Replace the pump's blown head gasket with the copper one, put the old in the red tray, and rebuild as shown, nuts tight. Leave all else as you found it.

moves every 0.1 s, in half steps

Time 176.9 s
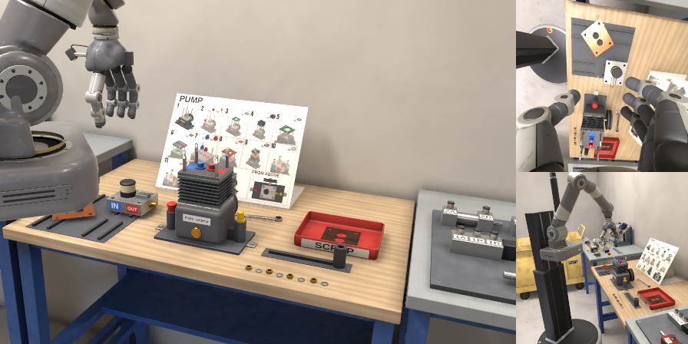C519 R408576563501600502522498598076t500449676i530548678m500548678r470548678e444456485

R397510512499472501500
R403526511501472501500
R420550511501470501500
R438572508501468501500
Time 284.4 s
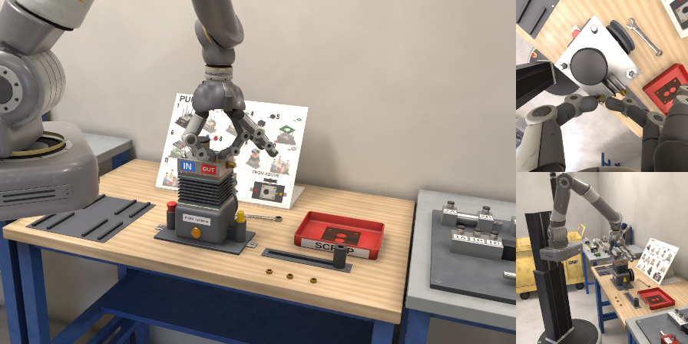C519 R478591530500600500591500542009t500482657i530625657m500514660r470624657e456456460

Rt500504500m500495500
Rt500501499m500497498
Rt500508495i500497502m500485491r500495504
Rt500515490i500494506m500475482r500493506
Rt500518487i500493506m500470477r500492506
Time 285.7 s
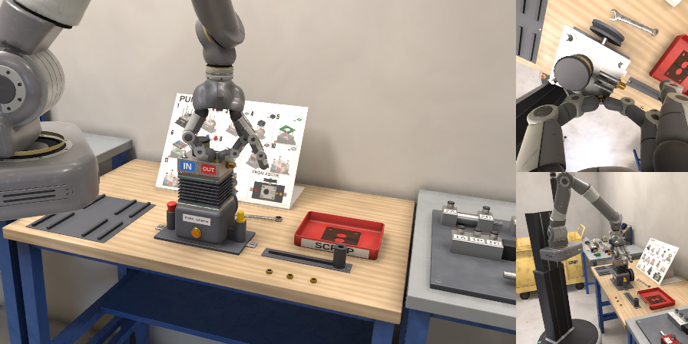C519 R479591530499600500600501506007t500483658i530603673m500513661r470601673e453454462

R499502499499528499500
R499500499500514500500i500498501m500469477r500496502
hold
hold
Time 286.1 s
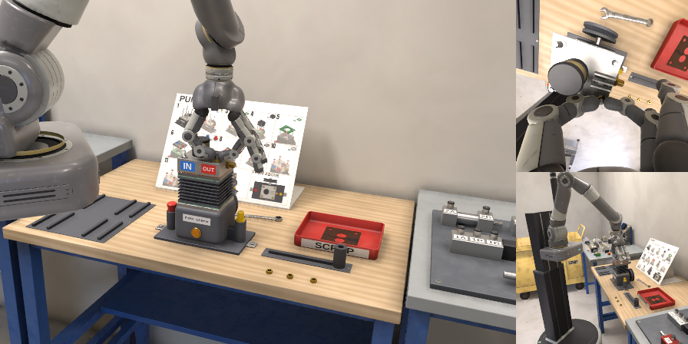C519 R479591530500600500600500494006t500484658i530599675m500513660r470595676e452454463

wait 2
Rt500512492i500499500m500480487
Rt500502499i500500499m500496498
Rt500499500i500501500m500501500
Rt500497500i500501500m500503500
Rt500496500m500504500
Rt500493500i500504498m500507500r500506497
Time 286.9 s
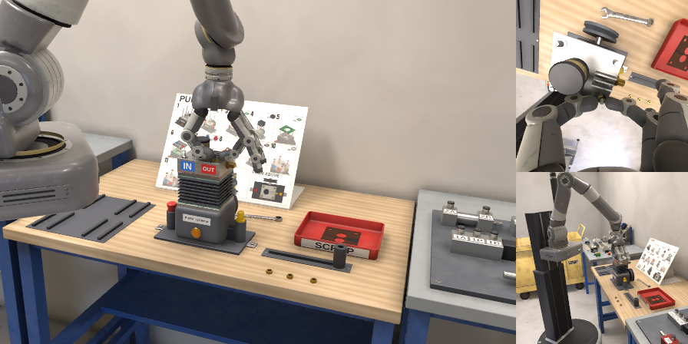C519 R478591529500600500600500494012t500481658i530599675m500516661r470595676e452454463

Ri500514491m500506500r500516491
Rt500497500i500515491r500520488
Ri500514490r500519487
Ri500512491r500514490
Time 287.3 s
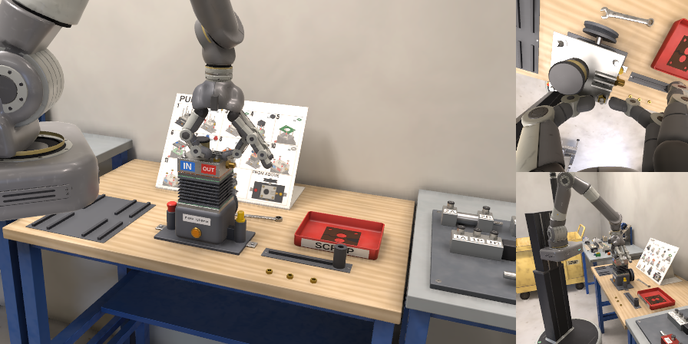C519 R478591529500600500600500494021t500477658i530616664m500521661r470617663e452454463

R500494500i500509492
R500478500i500506495r500505496
R504462496500504500500i500503497r500503498e477488481
R515452487500512500500i500505496e469484474
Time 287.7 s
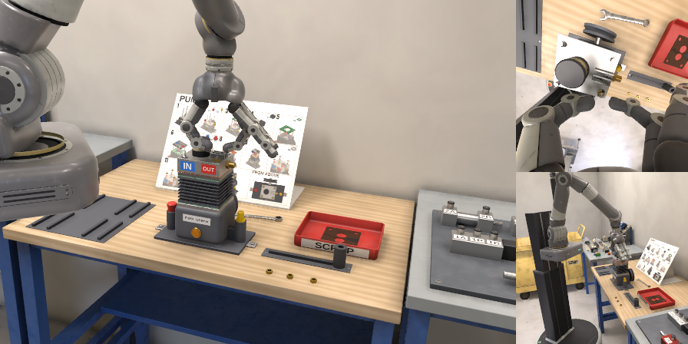C519 R479585529500600500600500491021t500476658i530622659m500521661r470624657e449452461

R531464472500524500500i500503497e474486479
R550508454500538500500e505498486
R562546441500548500500e534514490
R567560436500552500500
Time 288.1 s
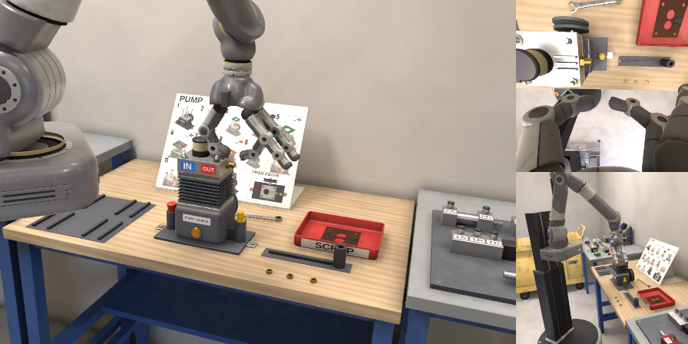C519 R491588518500600500592500461021t500476658i530625657m500521661r470625657e449452457

R565562438500552500500
R562564441499552499500
R560570444500554497500
R550580451500554497500
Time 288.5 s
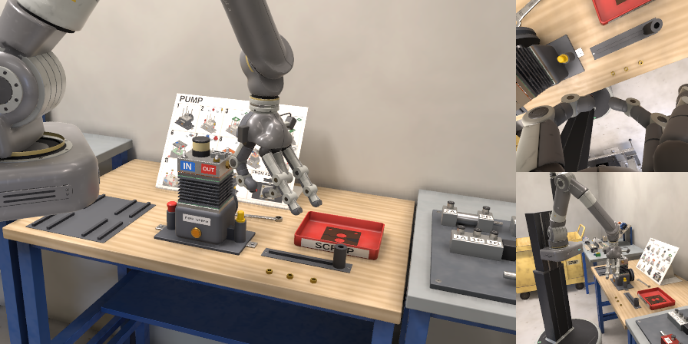C519 R504604504499600500568501427021t500476658i530625657m500521661r470625657e460458457

R539588460499556499500
R530596473500556497500
R518598484500552497500e554554536
R507590493500546497500
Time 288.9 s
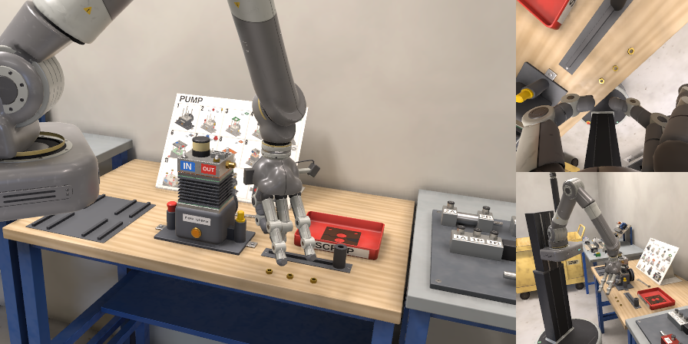C519 R510625499499600500533500405021t500476658i530625657m500521661r470625657e473469462

R501576499500538497500
R499556501500526497500
R499538501499518499500
R500524500500512500500
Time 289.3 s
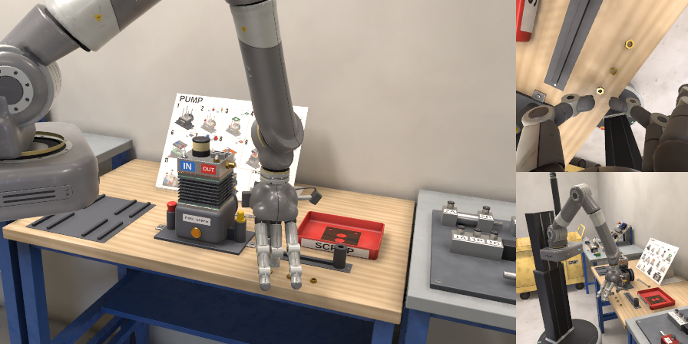C519 R510637499499600500514500401021t500476658i530625657m500521661r470625657e479478470

R501514501501506499500
R500506500
R497502500
hold
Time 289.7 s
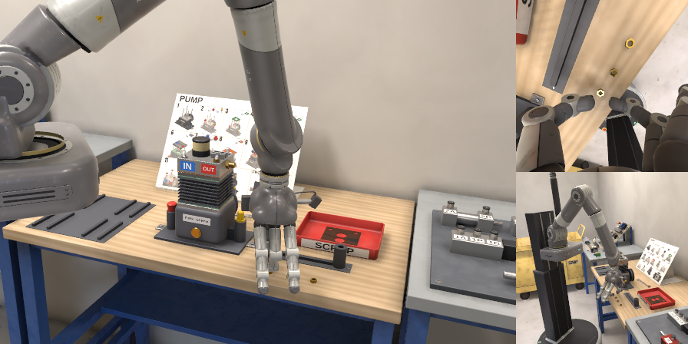C519 R510638499500600500512500401021t500476658i530625657m500521661r470625657e480479471

hold
hold
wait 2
R501514501500502500500
R503528503
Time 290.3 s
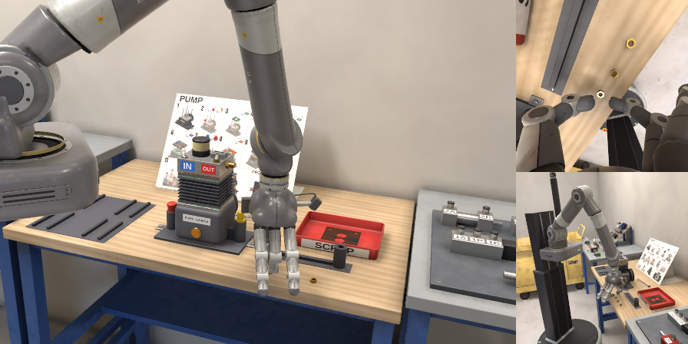C519 R510640499500600500511500401021t500476658i530625657m500521661r470625657e481480472

R503528503
R500520503
R500510500
hold
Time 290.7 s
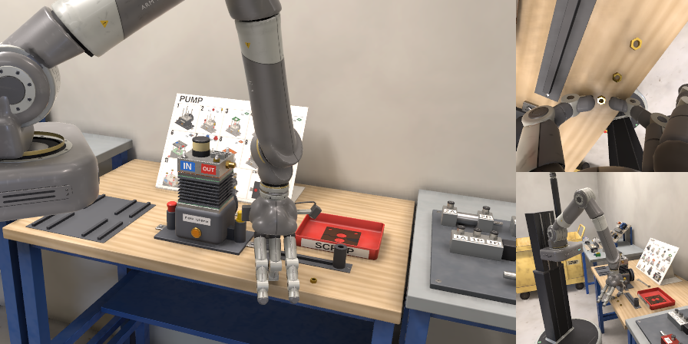C519 R510644499500600500511500401021t500476658i530625657m500521661r470625657e483483474

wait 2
Rt500505500m500494500
hold
Rt500505500m500494500
Rt500504499m500494499
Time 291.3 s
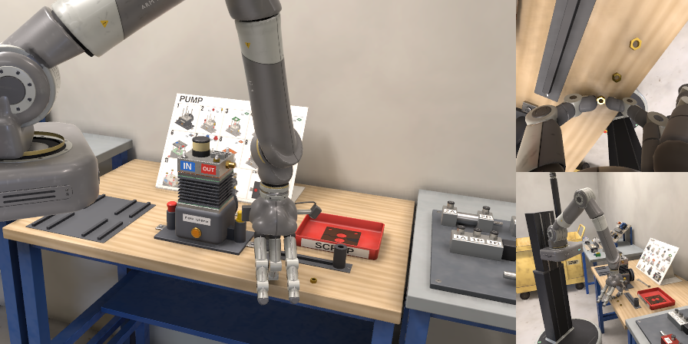C519 R510644499500600500511500401012t500481658i530625657m500516661r470625657e483483474

Rt500503500m500494500
Rt500504500m500495500
Rt500499499m500499499
Rt500501498i500497502m500496497r500499501
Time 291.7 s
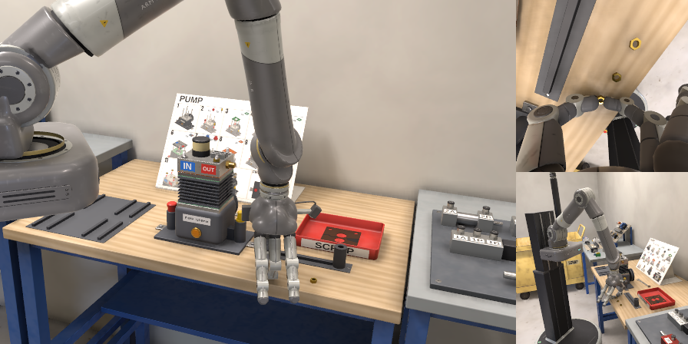C519 R510644499500600500511500401006t500482658i530625657m500512660r470625657e483483474

Rt500502498i500493506m500495497r500496504
Rt500504498i500493506r500494505
R500492500i500492506m500494497r500492506
R500480500t500505498i500492506m500493497r500492506
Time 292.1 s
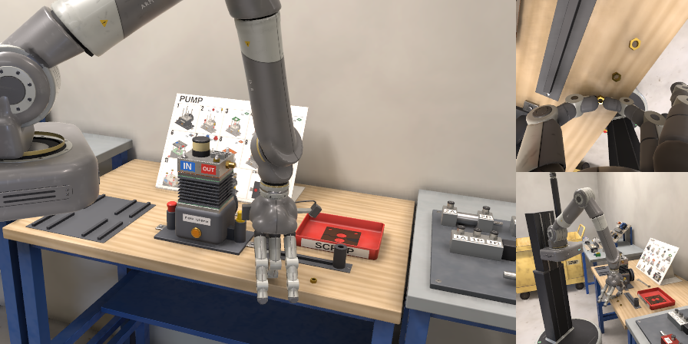C519 R510643499500600500511500401006t500482658i530616664m500511660r470617663e482483474

R500460500500494500500i500492505m500492496r500492506
R500442500500484500500i500492505r500492505e479462467
R499426501499472501500t500506497i500492505r500492505e473454456
R500412500499462501500i500492505r500492505e464448451
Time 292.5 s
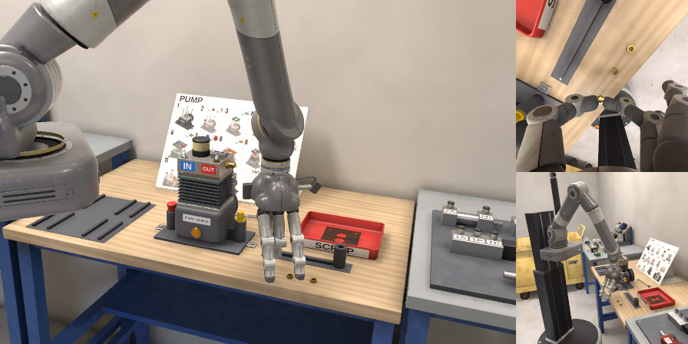C519 R510629499500600500527500404006t500482658i530606670m500511660r470607670e477474467

R500404500500458500500i500492505r500492505e457446447
R500400500501458501500i500491504r500492504
R500398503500456503500
R496400507499454501500i500495502r500496502
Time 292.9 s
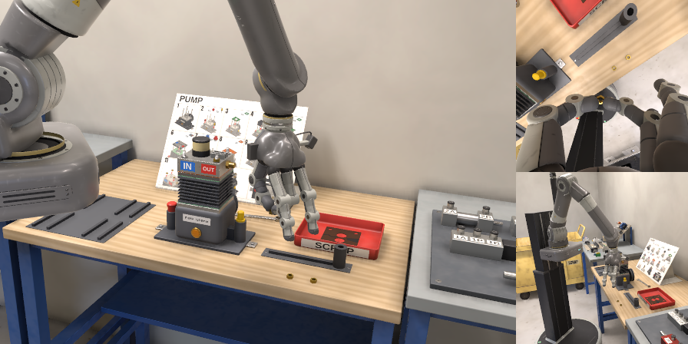C519 R510606499501600500558499418005t500482658i530596675m500511660r470598675e466462457

R485406519499450501500r500496502
R470412532500448503500
R460424547500448503500
R447442560500448503500e466480502
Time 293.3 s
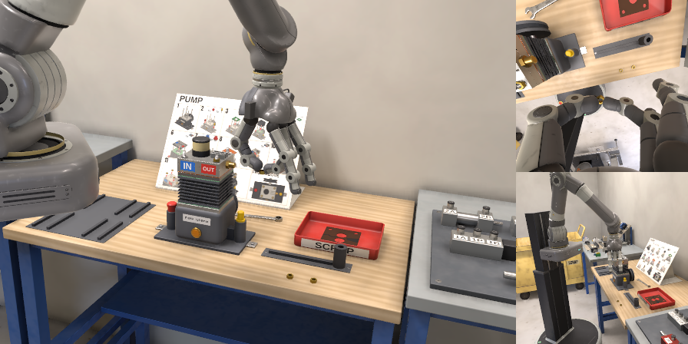C519 R503588508501600500585499447005t500482658i530595676m500511660r470595676e453454454

R439458569500450503500e476488508
R437470572501454501500e484492515
R434476575501456501500e488496519
R435478574499458501500e493498523
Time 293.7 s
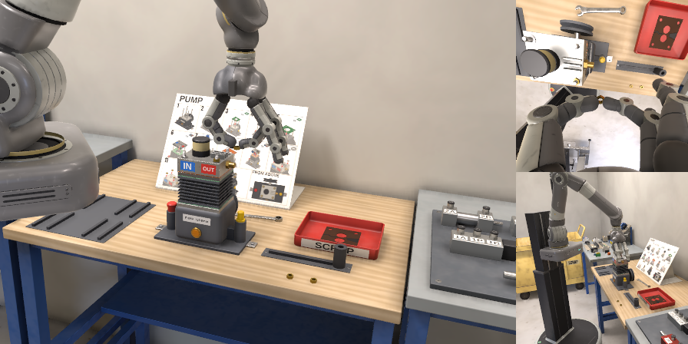C519 R489581524500600500598500481005t500482658i530594676m500511660r470595676e448451457

R435478574499458501500e495500523
R435476574501458501500e500502521
R435476574501456501500
R435480574501456501500
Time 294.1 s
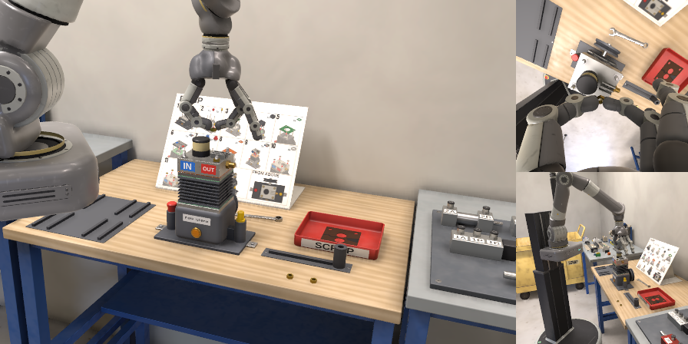C519 R474576541500600499599500515005t500482658i530594676m500511660r470595676e448452462

R441500568501462501500
R453526554501470501500
R470542535501480501500
R488546516500490500500
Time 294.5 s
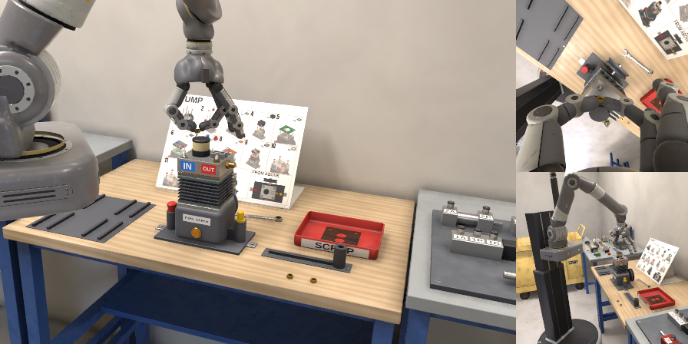C519 R465582552500600499594500535005t500482658i530594676m500511660r470595676e453456471

R496538504
R499524499
R499510499
R501504499
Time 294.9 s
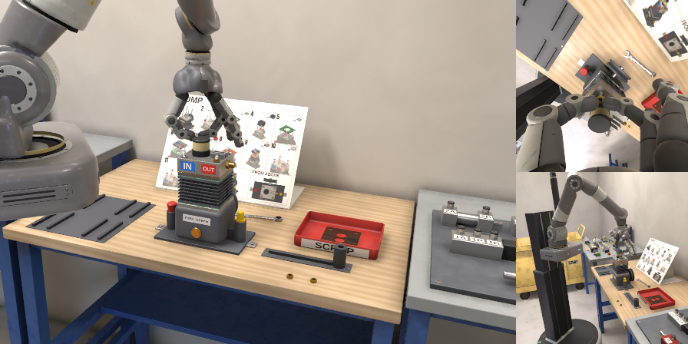C519 R465586552500600499594500535005t500482658i530594676m500511660r470595676e455458474

hold
R500502500
Re507504495
hold
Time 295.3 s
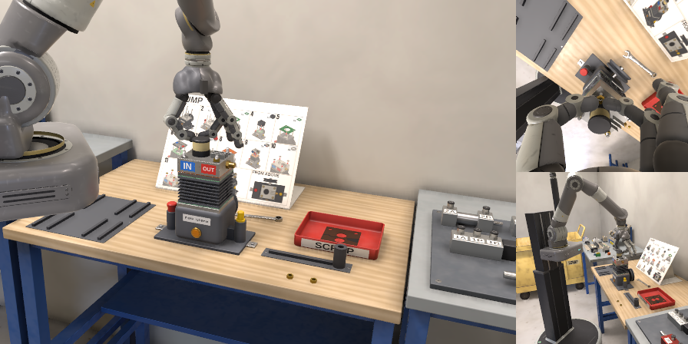C519 R465587552500600500594500535005t500482658i530594676m500511660r470595676e456459473

hold
R500498500
hold
hold
hold
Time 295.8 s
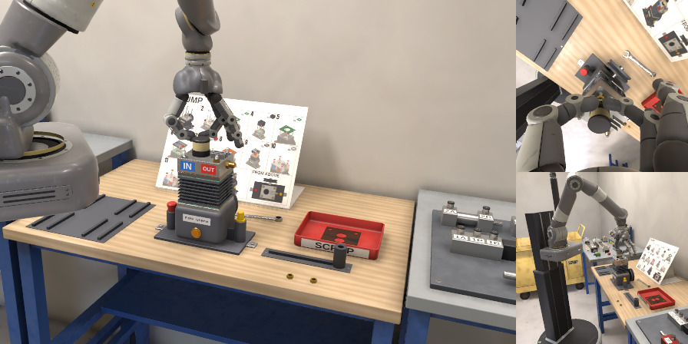C519 R465587552500600500594500535005t500482658i530594676m500511660r470595676e456459473

R501502499
R501504499501498501500
R501504499
R501506499500500500500
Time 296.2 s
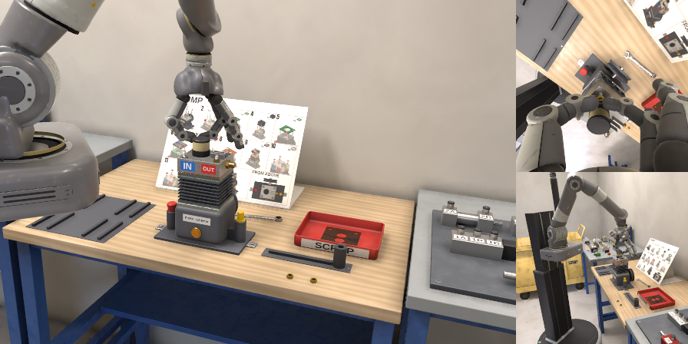C519 R465587552499600500593500536005t500482658i530594676m500511660r470595676e457459473

R500508500
R499508501
R500508500
R500506500
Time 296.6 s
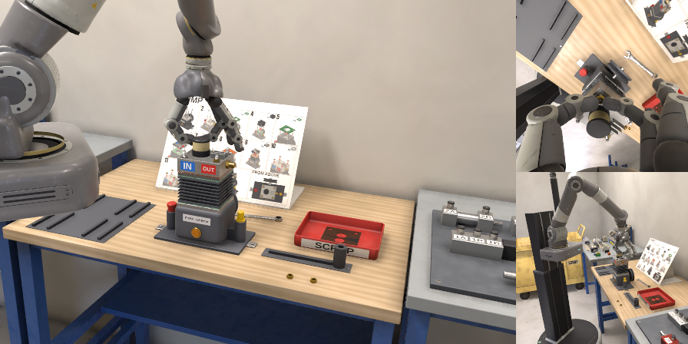C519 R465589552500600500593500535005t500482658i530594676m500511660r470595676e458460474

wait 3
Rt500503498m500496498
Rt500500501m500499500
Rt500498500m500502500
Rt500497500m500503500
Rt500496500m500505500
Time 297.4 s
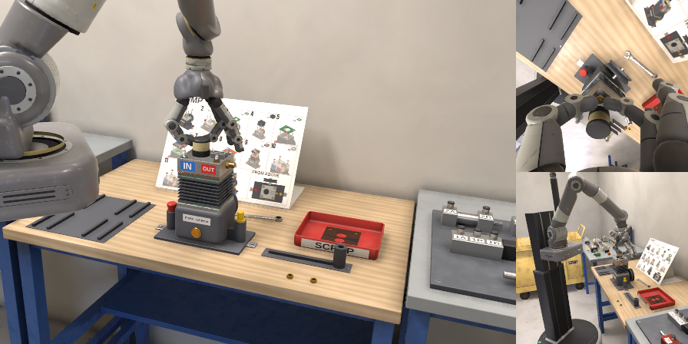C519 R465589552500600500593500536008t500481659i530594676m500512660r470595676e458460474

Rt500496499i500513493m500508500r500513493
Ri500517491r500517491
Rt500499499i500521488r500520487
Ri500517488r500515489
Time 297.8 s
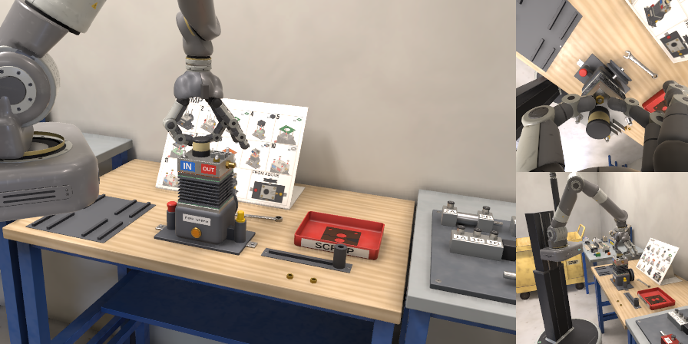C519 R465589552500600500593500535019t500477658i530612667m500520660r470611668e458460474

Ri500512491r500512490
R499502499501500499500i500507494r500508494
R497508497501500496500r500505496
R503510494501500496500
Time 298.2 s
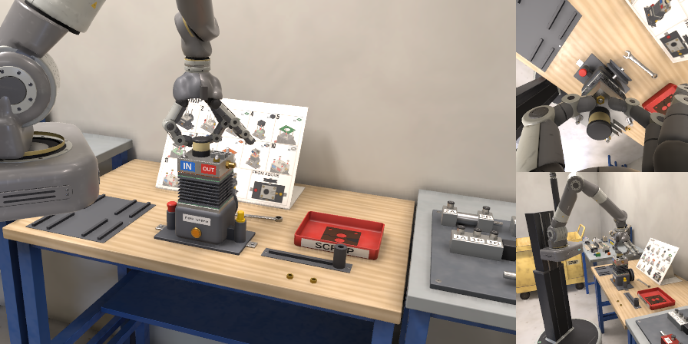C519 R465590551501600500594499535019t500477657i530622659m500520660r470625657e457459474

R517510491i500503497
R517506499r500503497
R501502520
R500502535t500502500
